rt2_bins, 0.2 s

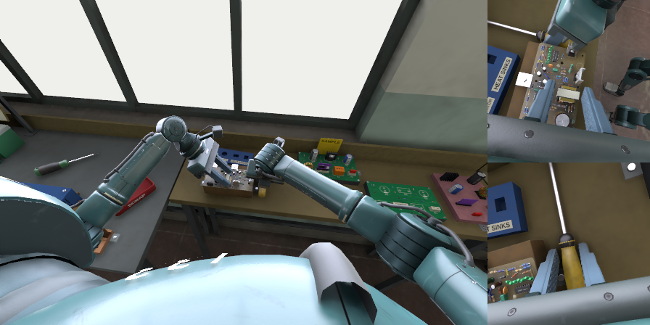R 526 100 820, 39 11 -91, 14 -99 -6, 29. L 458 203 879, 12 -61 -79, -98 -19 0, 38. Base. Head 19 48. Camera 104 26 1379, 63 22 -75, 33 -95 0

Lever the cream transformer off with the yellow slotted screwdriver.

0 128 128 127 128 128 128 189 128 128 125 128 128 128 167 128 128 128 128 128
